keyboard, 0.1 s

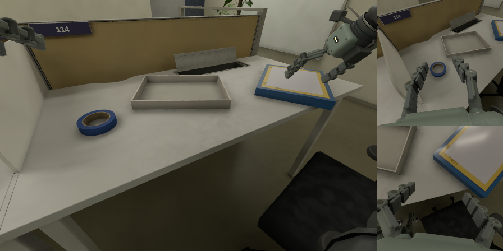R 362 186 499, -16 84 52, 99 14 7, 116. L -284 50 290, 10 49 87, 99 -13 -4, 65. Camera 318, 0 59 80, 100 0 0

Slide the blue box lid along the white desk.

R> d11 f11 w17 k1 e3 l1 L> a1 f8 w6 k2 q3 x10
